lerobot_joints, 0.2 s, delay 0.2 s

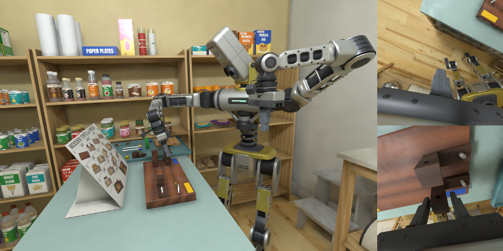R joints 89 73 -100 113 -79 83 78, 342 -296 97, -20 17 -97, -63 -77 0, 44. L joints 142 45 -125 112 -57 83 25, 380 200 288, 0 0 -100, -48 -88 0, 0. Torso joints 458. Base. Camera 1051 383 439, -78 -59 -20, -59 80 -4
{"right_j1.pos": 89.5, "right_j2.pos": 72.9, "right_j3.pos": -99.9, "right_j4.pos": 113.4, "right_j5.pos": -79.3, "right_j6.pos": 83.5, "right_j7.pos": 78.0, "right_grip.pos": 40, "left_j1.pos": 141.6, "left_j2.pos": 45.1, "left_j3.pos": -124.9, "left_j4.pos": 112.0, "left_j5.pos": -56.5, "left_j6.pos": 83.5, "left_j7.pos": 25.4, "left_grip.pos": 0, "t1.pos": 458.4, "forward.pos": 0.0, "left.pos": 0.0, "turn_left.pos": 0.0}

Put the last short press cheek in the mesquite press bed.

{"right_j1.pos": 91.8, "right_j2.pos": 78.5, "right_j3.pos": -95.8, "right_j4.pos": 113.5, "right_j5.pos": -72.2, "right_j6.pos": 84.7, "right_j7.pos": 73.9, "right_grip.pos": 40, "left_j1.pos": 141.6, "left_j2.pos": 45.1, "left_j3.pos": -124.9, "left_j4.pos": 112.0, "left_j5.pos": -56.5, "left_j6.pos": 83.5, "left_j7.pos": 25.5, "left_grip.pos": 0, "t1.pos": 458.4, "forward.pos": 0.0, "left.pos": 0.0, "turn_left.pos": 0.0}
